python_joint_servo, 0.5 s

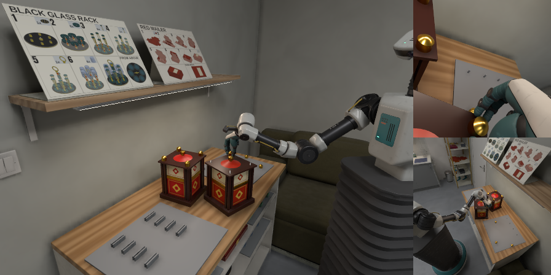R joints 45 3 69 -31 -97 57, 593 -353 237, 0 1 -100, 38 -93 -1, 28, tips 15 25 124, 24 68 125, 6 69 125, -10 40 63, -21 40 57. Torso joints 443. Base. Camera 790 782 724, -5 -94 -33, -100 6 0
arm.servo_j([0.792, 0.061, 1.210, -0.537, -1.689, 0.997])
arm.gripper.move(0.028)
arm.move_thumb(0.015, 0.025, 0.124)
arm.move_index(0.024, 0.068, 0.125)
arm.move_middle(0.006, 0.069, 0.125)
arm.move_ring(-0.010, 0.040, 0.063)
arm.move_little(-0.021, 0.040, 0.057)
torso.move(0.443)
base.move(0.000, 0.000, 0.000)

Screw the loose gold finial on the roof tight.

arm.servo_j([0.652, 0.272, 1.524, 0.144, -1.546, 0.162])
arm.gripper.move(0.023)
arm.move_thumb(0.015, 0.030, 0.124)
arm.move_index(0.024, 0.065, 0.125)
arm.move_middle(0.006, 0.065, 0.125)
arm.move_ring(-0.010, 0.040, 0.065)
arm.move_little(-0.021, 0.040, 0.059)
